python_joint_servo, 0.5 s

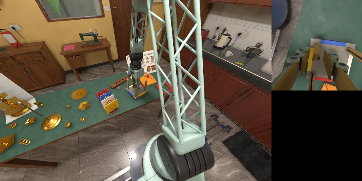R joints 8 34 128 0 18 68, 615 -84 932, 0 0 -100, 97 23 0, 40. Torso joints 158. Camera 52 177 1585, 60 -28 -75, -42 -91 0
arm.servo_j([0.143, 0.587, 2.230, 0.006, 0.322, 1.194])
arm.gripper.move(0.040)
torso.move(0.158)

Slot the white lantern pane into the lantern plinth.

arm.servo_j([0.132, 0.469, 2.199, 0.003, 0.468, 1.208])
arm.gripper.move(0.034)
